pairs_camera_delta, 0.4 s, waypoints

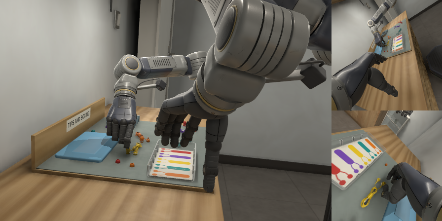R -106 102 861, -7 98 17, 6 18 -98, 7, tips 17 31 106, 18 63 107, 6 44 74, -10 40 66, -21 39 59. L 42 75 481, -14 91 39, 28 41 -87, 96, tips 15 12 123, 21 -106 124, 4 -106 125, -13 -107 122, -28 -104 102. Base. Camera 313, 8 -98 -21

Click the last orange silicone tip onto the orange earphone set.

R: position x=+12 y=+3 z=-51 rotation rx=-0.2 ry=-3.4 rz=-0.7 grip=+1 thumb thumb_x=+0 thumb_y=+0 thumb_z=+0 index index_x=+0 index_y=-1 index_z=+0 middle middle_x=-1 middle_y=+0 middle_z=+0 ring ring_x=+0 ring_y=+0 ring_z=-1 little little_x=+0 little_y=+0 little_z=+0 | L: position x=+0 y=+0 z=+0 rotation rx=-0.1 ry=+0.0 rz=+0.0 | base forward=+0 left=+0 turn_left=+0.0
